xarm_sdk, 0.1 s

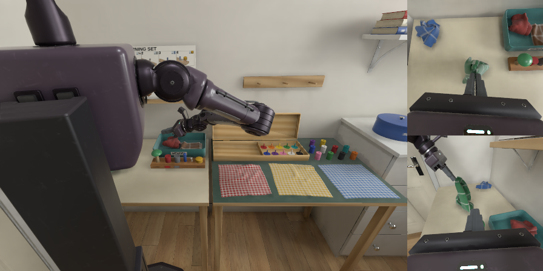R 465 -184 1034, 43 84 -34, 90 -43 7, 0. L 483 104 1020, 49 -12 -87, -34 -94 -6, 2. Base. Camera -431 -201 1482, 86 -19 -48, -22 -97 -2
right.set_servo_cartesian([464.6, -183.6, 1033.6, 168.3, -69.6, 75.3])
right.set_gripper_position(0)
left.set_servo_cartesian([482.7, 104.1, 1019.7, -176.1, -29.8, -21.6])
left.set_gripper_position(18)
base.move(0.0, 0.0, 0.0)

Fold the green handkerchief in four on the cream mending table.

right.set_servo_cartesian([464.6, -183.7, 1033.6, 168.4, -69.5, 75.1])
left.set_gripper_position(39)
base.move(0.1, 0.1, 0.0)
